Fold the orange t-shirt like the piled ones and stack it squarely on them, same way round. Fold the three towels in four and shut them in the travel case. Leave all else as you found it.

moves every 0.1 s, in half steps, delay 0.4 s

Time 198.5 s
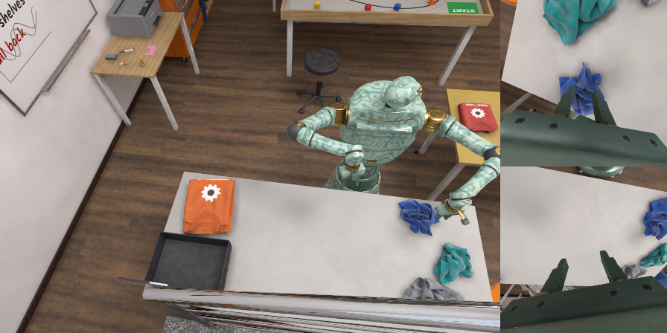C558 R593858440504598479598500519060e529808491 L704895407500600499401499489034e757833459

L501554498
L501550498
L500530500
hold
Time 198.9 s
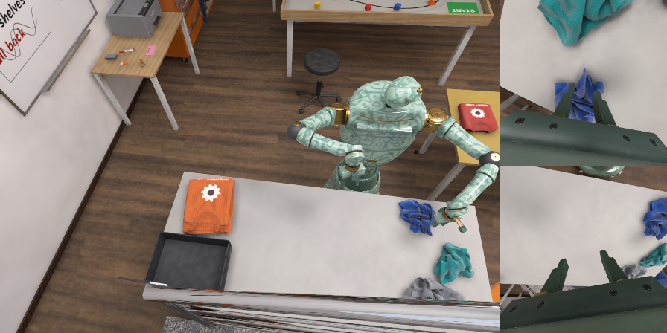C558 R593858440504598479598500519060e529808491 L705908405500600500401500484034e754839456

hold
hold
hold
hold
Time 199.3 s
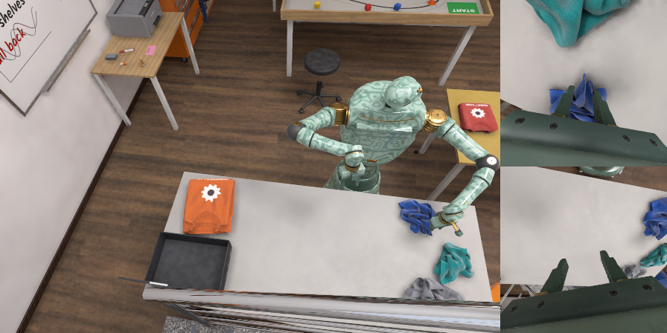C558 R593858440504598479598500519060e529808491 L705918404500600500401500484034e753844456

L502518497500500500496
L503538495
L506548494
L506546494
L504538498
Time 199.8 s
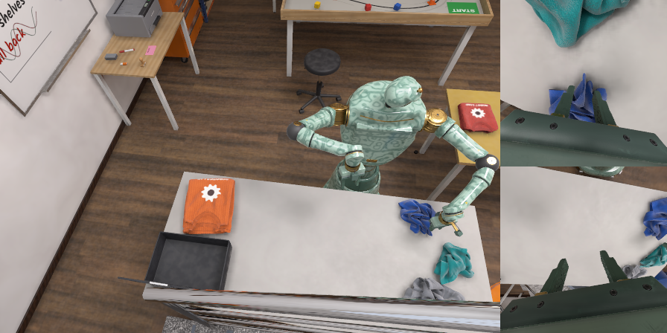C558 R593858440504598479598500519060e529808491 L705918404500600500401500484034e753844456

L500532500
L500530500
L502532501
L501532503
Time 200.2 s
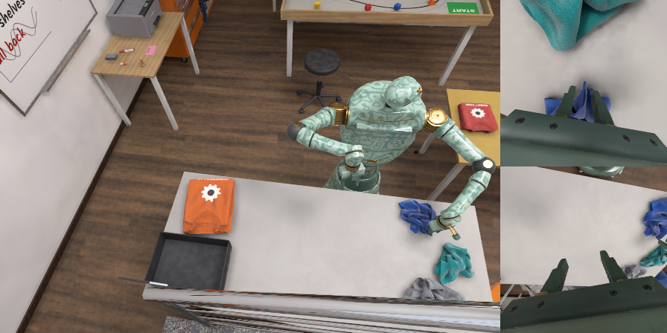C558 R593858440504598479598500519060e529808491 L706928403500600500401500484030e751848455

L499528502
L500516500
L500506500
hold
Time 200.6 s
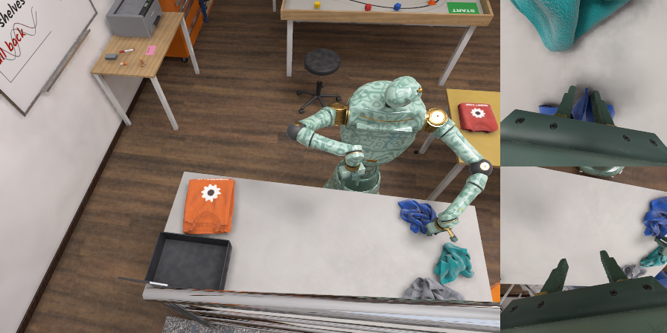C558 R593858440504598479598500519060e529808491 L706935403500600500401500484030e749852455

hold
L500498500500500500482
hold
hold
hold
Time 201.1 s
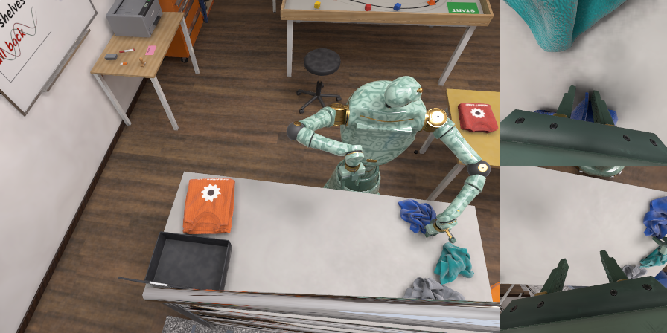C558 R593858440504598479598500519060e529808491 L706938403500600500401500484030e748854455

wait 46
L501500503500500500494
L501498503500500500494
L502498501500500500495
L500498500
hold
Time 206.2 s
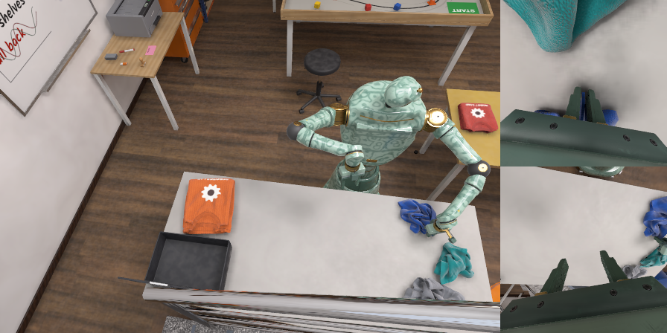C558 R593858440504598479598500519060e529808491 L706938402500600500401500484012e748854455

hold
hold
hold
hold
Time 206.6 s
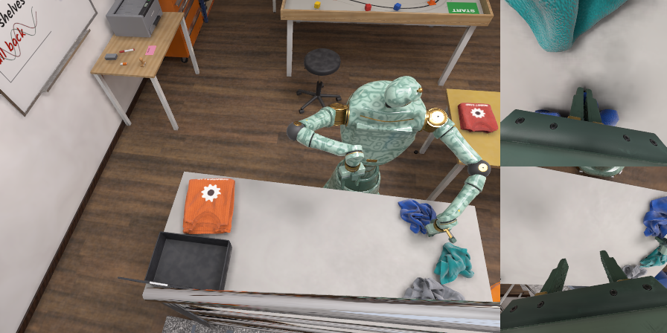C558 R593858440504598479598500519060e529808491 L706938403500600500401500484004e748854455

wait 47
L497472501
L494446501
L493432503e513460499
L493434503
L494434501
L494434501
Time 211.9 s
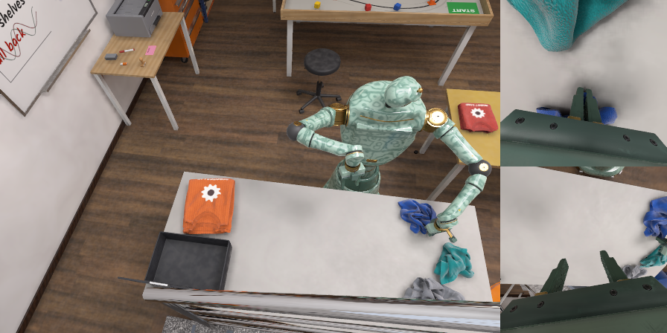C558 R593858440504598479598500519060e529808491 L706934402500600500401500484004e749853455

L494434501
L493438503
L496460502
hold
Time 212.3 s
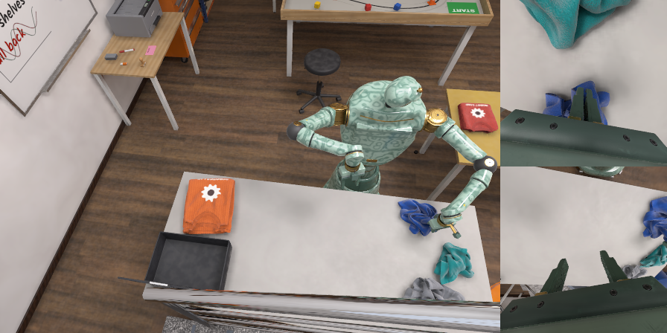C558 R593858440504598479598500519060e529808491 L705920403500600500401500484004e751845455

hold
hold
hold
hold
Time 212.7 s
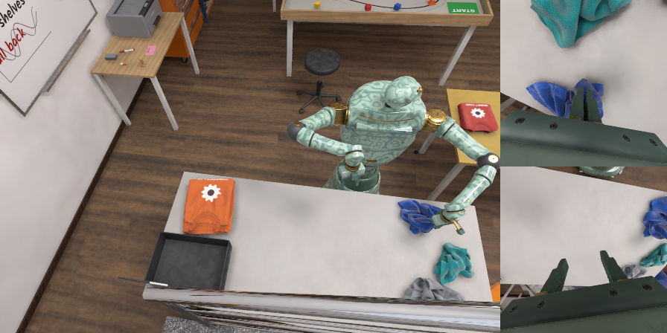C558 R593858440504598479598500519060e529808491 L704910403500600500401500484004e753840455

hold
hold
hold
hold
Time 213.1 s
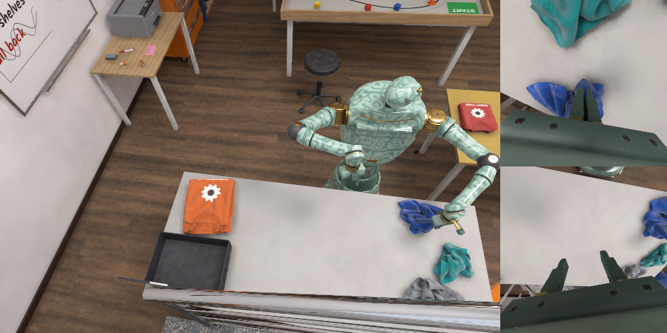C558 R593858440504598479598500519060e529808491 L704910403500600500401500484004e753840455

R498502499497494498490 L493472503496502499500
R497506498493490496500 L484446506493506500500
R494508498492488494500 L480434508491508499500
R496510499490488493500 L480436508493508500500
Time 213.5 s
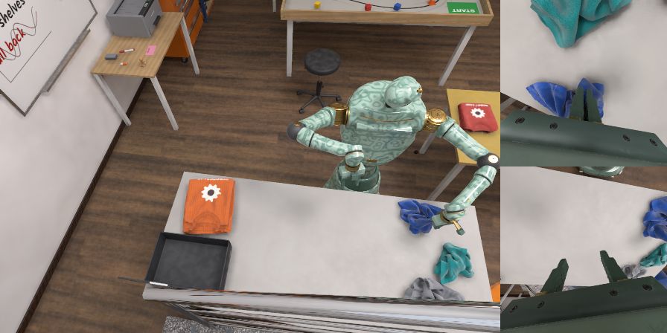C558 R593858440504598479598500519060e529808491 L704910403500600500401500484004e753840455

R497510498490486493500 L481436507493508500500
R497510498492486494500 L481436507493508500500
R496508499492488494500 L481436507494508498500
R494508498492488494500 L483438508494508498500
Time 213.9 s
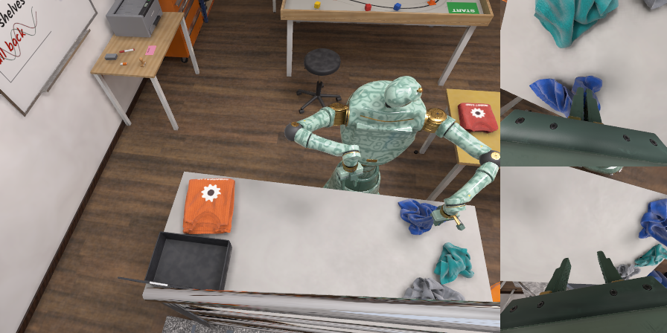C558 R592859440509596475597498525050e527811492 L701900404500600495401500488004e754836456

R495508497493486493500 L481438507491508499500
R497510498493486493500 L481436507491508499500
R497510498492488494500 L481436507493508500500
R497508498492488494500 L480436508493508500500
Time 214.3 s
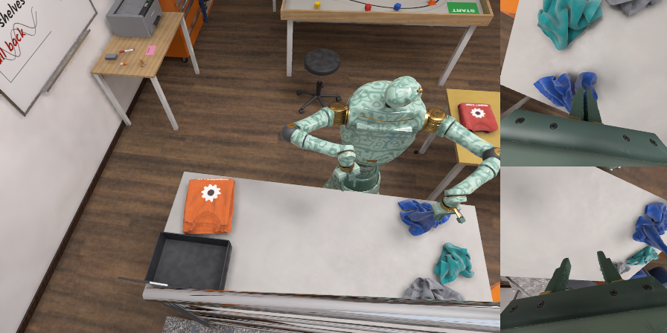C558 R591861439516594470594495535050e523816495 L697886406500599490400500494004e754830456

R495508497492488494500 L480438508490510501500
R496510499492488494500 L479440505487510501500
R496510499490486493500 L478442504487510501500
R497508498493486493500 L476442503487510501500
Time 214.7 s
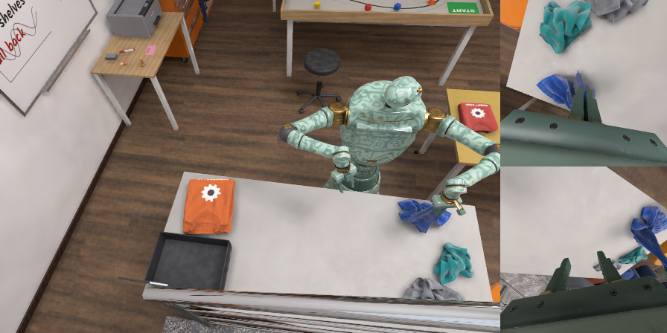C558 R590863438523591467590493544050e520821498 L693873407500599484400500499004e754824457

R495508497493488493500 L475442505487510501500
R495508497492488494500 L475442505486510503500
R497510498492488494500 L478442504486510503500
R497510498492488494500 L478442504488510504500
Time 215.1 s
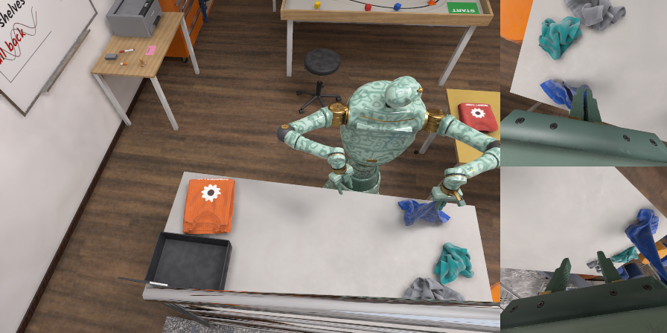C558 R590866438531588464584492553050e517826502 L688861408498597475400499507004e753818457

R497510498492486494500 L478442504489510502500
R497508498492486494500 L477442506487510501500
R494508498493488493500 L477442506486510500500
R496508499491488492500 L477442506486510503500
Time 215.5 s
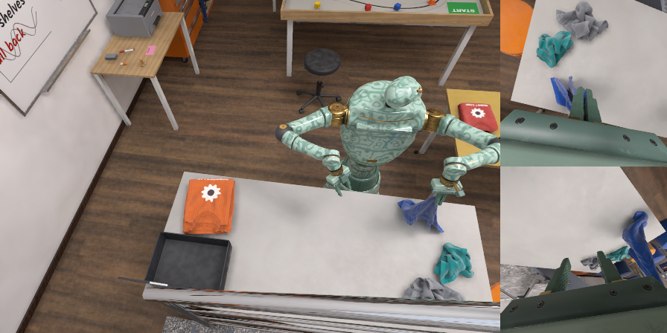C558 R589868437538584462579492561050e515830506 L683848409494594466401499514004e751813458

R497510498490488493500 L478442504486510503500
R497510498492486494500 L478442504486510503500
R495508497492486494500 L480444501488510504500
R495508497492488494500 L482450498488510504500
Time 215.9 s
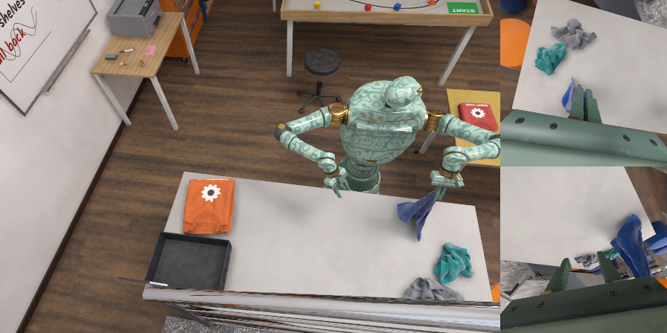C558 R588870436546580461572492569050e513833509 L678836410490590458402500521004e749808459

R497510498492488494500 L482452498488508504500
R497510498493488493500 L484452499488508504500
R496510499493488493500 L485452497489508505500
R496508499492488494500 L485452497489508505500
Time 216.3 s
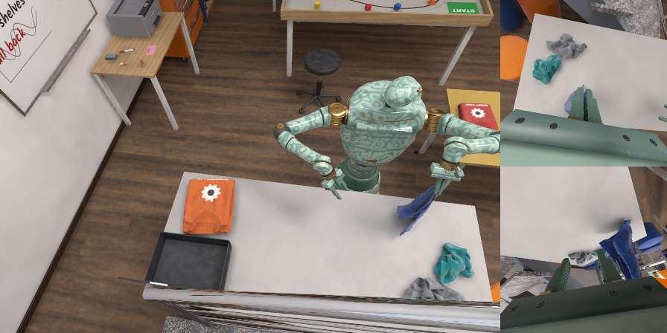C558 R587872436553575461565493576050e512836513 L674825411485586450404499528004e747804459

R497508498492486494500 L484452499488508504500
R495510497492486494500 L484452499488508504500
R497510498492488494500 L483452496489508505500
R497508498492488494500 L483452496489508505500
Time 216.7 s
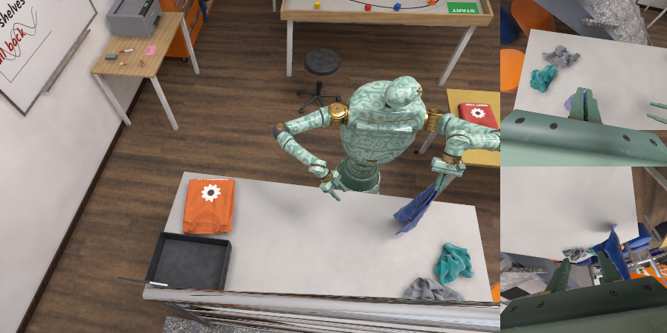C558 R586874435560571462558495582050e512838515 L671815410479581445406499534004e746801460

R497508498493488493500 L484452499488508504500
R497508498493488493500 L486456500489506502500
R498506499495492497500 L491472499493504503500
L497488501
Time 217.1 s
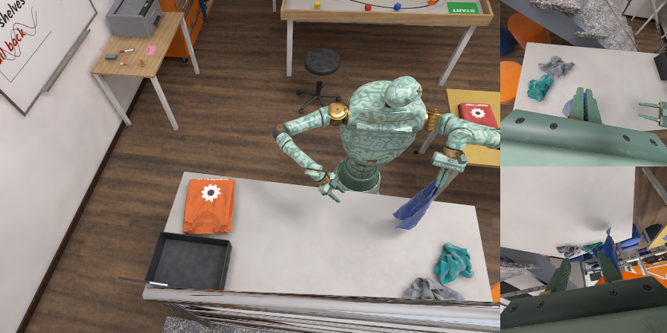C558 R585876434566566464549498587050e511840516 L667805409473575440408499539004e744799460

hold
hold
R499498502
hold
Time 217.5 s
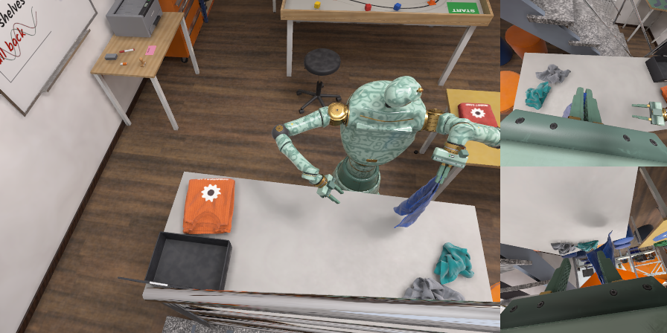C558 R585878434571562466543500590050e511843516 L664797409469571436410500543004e741797460

hold
hold
hold
hold
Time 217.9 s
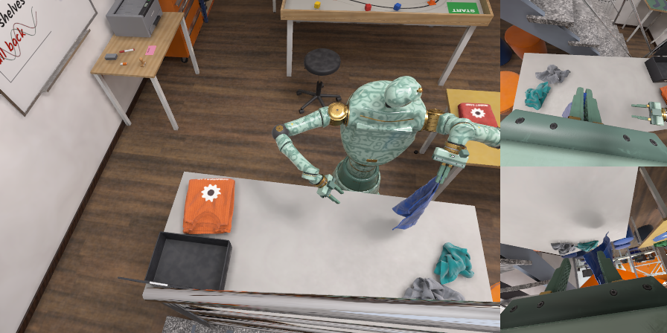C558 R585878434571562466543500590050e511843516 L664797409469571436410500543004e742797460

hold
hold
hold
hold
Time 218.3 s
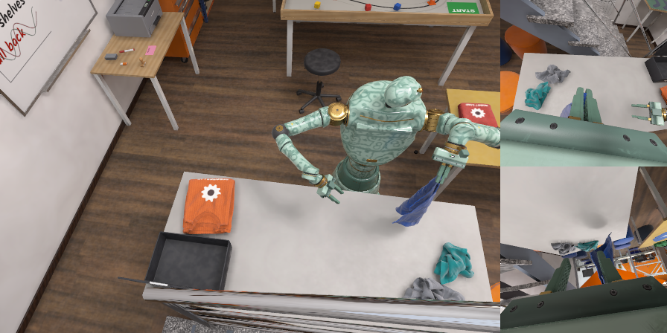C558 R585877434571562466543500590050e511842516 L664797409469571436410500543004e742797460

hold
hold
hold
hold
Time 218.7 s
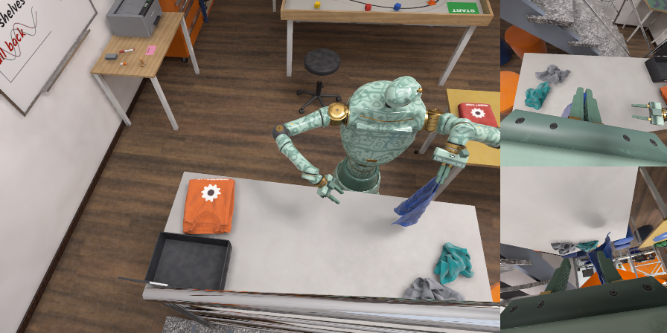C558 R585877434571562466543500590050e511842516 L664797409469571436410500543004e742797460

hold
hold
hold
hold
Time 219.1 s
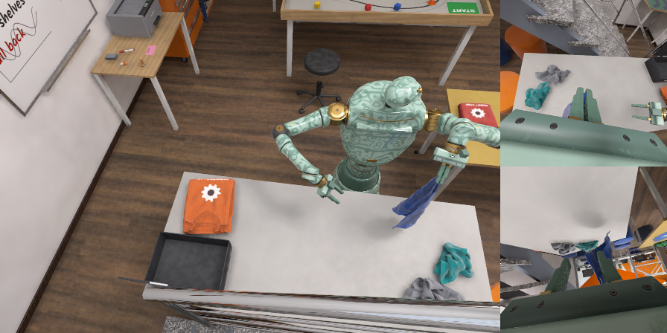C558 R585878434571562466543500590050e511842516 L664797409469571436410500543004e742797460

hold
hold
hold
hold
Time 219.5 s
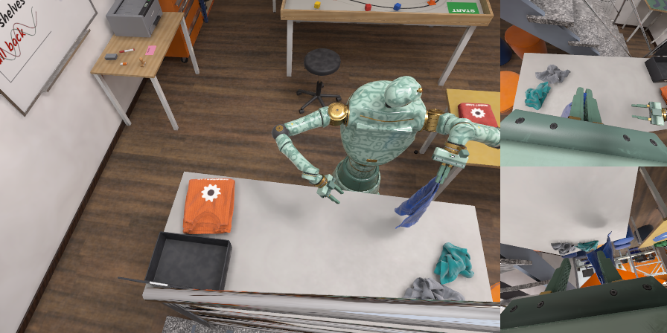C558 R585878434571562466543500590050e511842516 L664797409469571436410500543004e742797460

hold
hold
hold
hold
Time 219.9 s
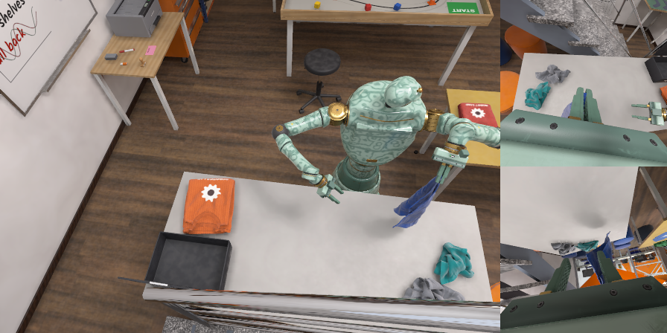C558 R585878434571562466543500590050e511842516 L664797409469571436410500543004e742797460

hold
hold
hold
hold
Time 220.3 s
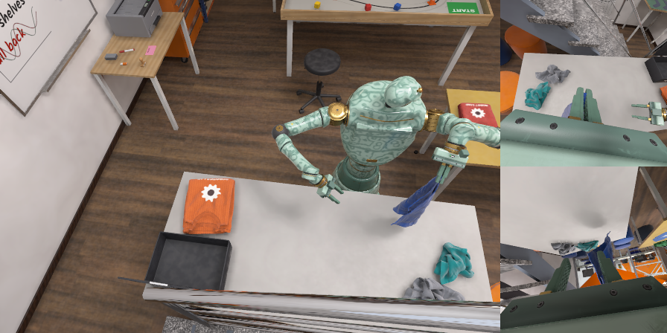C558 R585878434571562466543500590050e511842516 L664797409469571436410500543004e742797460

hold
hold
hold
hold
